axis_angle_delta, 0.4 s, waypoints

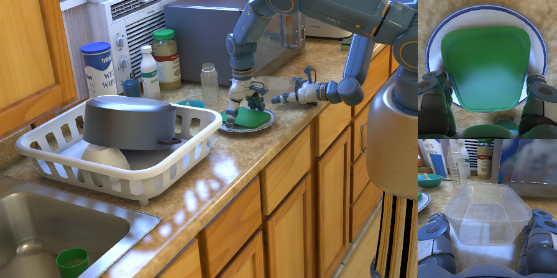R 521 -143 28, 99 -1 -14, -1 -100 0, 115, tips 0 -72 116, 15 71 117, -15 71 117. L 560 81 40, 3 0 -100, 12 99 0, 115, tips 0 72 115, 15 -70 117, -15 -70 117. Camera -272 1563 771, 49 -76 -43, -86 -51 -8

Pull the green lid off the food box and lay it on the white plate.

right position: -2.5 0.0 0.4; rotation: -0.45 0.19 -0.87 0.3; thumb: 0.0 0.1 0.0; index: 0.0 0.0 0.0; middle: 0.0 -0.1 0.0
left position: -0.2 0.0 2.8; thumb: 0.0 -0.2 0.0; index: 0.0 0.0 0.0; middle: 0.0 0.1 0.0
